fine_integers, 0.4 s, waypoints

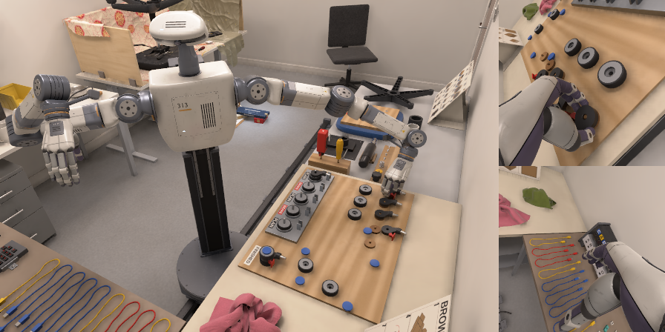R 379 -364 416, 0 0 -100, 100 0 0, 96, tips 15 -12 123, 21 106 124, 4 106 125, -13 107 122, -28 104 102. L 327 697 30, 0 1 -100, -52 86 1, 33, tips 15 -24 124, 23 -72 125, 6 -71 125, -10 -40 63, -21 -39 57. Base. Camera 1268 -71 959, -80 17 -58, 25 97 -5
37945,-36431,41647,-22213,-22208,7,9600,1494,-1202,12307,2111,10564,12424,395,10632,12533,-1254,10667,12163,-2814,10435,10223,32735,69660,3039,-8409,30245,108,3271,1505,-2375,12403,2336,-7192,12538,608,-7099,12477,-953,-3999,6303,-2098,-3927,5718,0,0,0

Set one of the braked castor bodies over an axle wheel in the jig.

37953,-36447,41642,-22213,-22207,7,9600,1492,-1200,12307,2112,10562,12425,393,10631,12533,-1256,10666,12164,-2815,10434,10224,32454,68999,6673,-8724,30155,91,1777,1601,-3661,12098,2253,-6383,12372,636,-6496,12273,-952,-4005,5906,-2091,-3979,5433,6,-5,-1
